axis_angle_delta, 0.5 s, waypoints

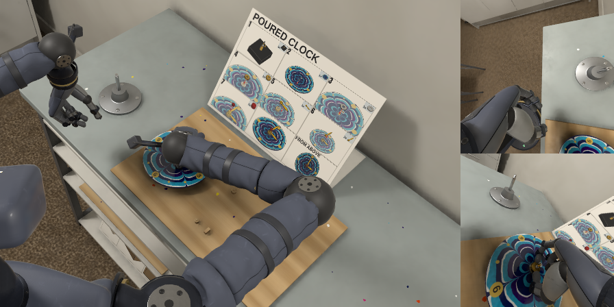R 580 -184 38, 4 0 -100, 100 -5 4, 7, tips 16 31 106, 24 62 108, 7 45 64, -10 42 57, -22 42 52. L 598 36 147, -5 -57 -82, -7 -82 58, 32, tips 15 -23 124, 24 -70 125, 6 -70 125, -10 -41 66, -22 -39 60. Base. Camera -191 -281 1112, 60 -2 -80, 5 -100 6

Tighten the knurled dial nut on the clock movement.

right position: -0.1 0.2 -0.1; rotation: 0.00 0.01 -1.00 35.6; gripper: 0.0; thumb: 0.4 1.7 -0.9; index: -0.2 -1.6 -1.0; middle: 0.0 0.0 -0.1; ring: 0.0 0.1 -0.1; little: 0.0 0.0 -0.1
left position: 0.0 0.1 0.0; gripper: 3.2; thumb: 0.0 0.0 0.0; index: 0.0 0.0 0.0; middle: 0.0 0.0 0.0; ring: 0.0 0.0 -0.1; little: 0.1 0.0 -0.1
base: 0.0 0.0 0.0
